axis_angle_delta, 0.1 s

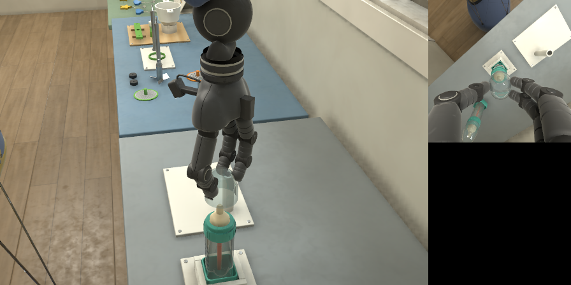R 611 -301 248, 0 0 -100, 66 75 0, 38, tips 0 -30 176, 15 30 178, -15 30 178. Camera 494 -881 699, 15 82 -55, 98 -18 0

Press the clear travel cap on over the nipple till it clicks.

position: -0.3 -0.2 -1.7; gripper: 2.3; thumb: 0.0 1.2 -0.4; index: 0.0 -1.1 -0.3; middle: 0.0 -1.1 -0.3
